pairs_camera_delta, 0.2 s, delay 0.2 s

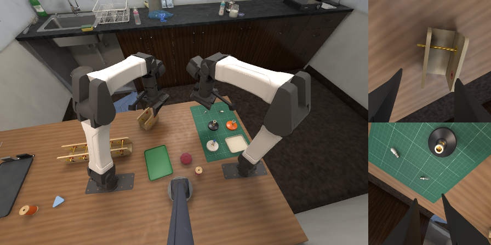R 130 -81 654, 3 31 95, -52 82 -25, 34. L -177 -56 685, -1 59 80, -82 -47 33, 75. Camera 634, 0 -57 -82

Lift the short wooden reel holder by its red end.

R: position x=+0 y=+0 z=+0 | L: position x=-11 y=-10 z=+22 rotation rx=+1.3 ry=-2.6 rz=-3.5
